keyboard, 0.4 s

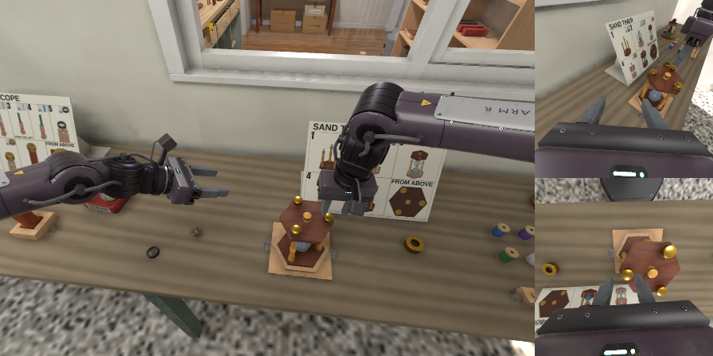R 162 487 344, -3 100 5, -100 -4 6, 38. L -121 452 405, 74 53 41, 49 -1 -87, 64. Base. Head 6 47. Camera 1524, 0 73 68, 100 0 0

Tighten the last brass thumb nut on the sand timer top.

R> d34 r12 s9 i15 q26 j4 z24 L> d1
